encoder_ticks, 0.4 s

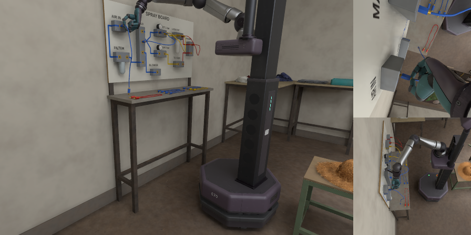R joints -13 62 70 61 130 -57 -8, 537 538 1196, 23 90 -37, -12 -35 -93, 0, tips 14 37 107, 19 52 108, 6 45 63, -10 43 56, -22 42 51. Torso joints 811. Base. Camera -669 1208 996, 71 -66 -25, -68 -74 2
1903,2751,2845,2745,3527,1399,1954,0,14,37,107,19,52,108,6,45,63,-10,43,56,-22,42,51,811,0,0,2048

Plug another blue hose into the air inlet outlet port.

1901,2767,2846,2701,3527,1383,1925,0,20,58,92,23,32,92,6,45,63,-10,43,56,-22,42,51,812,0,0,2049
